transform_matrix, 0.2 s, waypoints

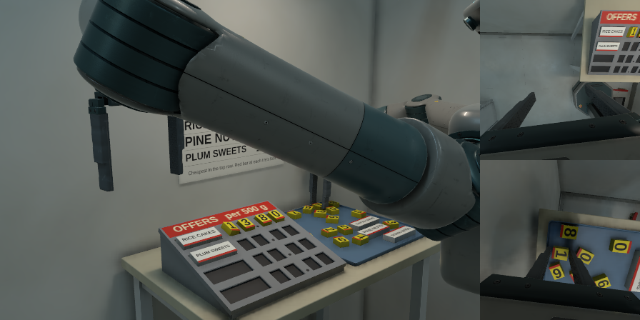R 742 -484 26, 5 -1 -100, -98 18 -5, 47. L 500 417 336, 0 0 -100, 0 -100 0, 128. Base. Camera -121 850 510, 67 -72 -20, -73 -68 -2
right matrix: -0.180 -0.982 0.051 0.742 -0.984 0.180 -0.012 -0.484 0.003 -0.053 -0.999 0.026; gripper: 0.047
left matrix: 1.000 0.000 -0.002 0.500 0.000 -1.000 -0.001 0.417 -0.002 0.001 -1.000 0.336; gripper: 0.128
base: 0.000 0.000 0.000

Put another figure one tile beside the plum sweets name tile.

right matrix: -0.181 -0.982 0.051 0.742 -0.984 0.180 -0.012 -0.483 0.003 -0.053 -0.999 0.026; gripper: 0.034
left matrix: 1.000 0.001 -0.001 0.500 0.001 -1.000 -0.001 0.417 -0.001 0.001 -1.000 0.336
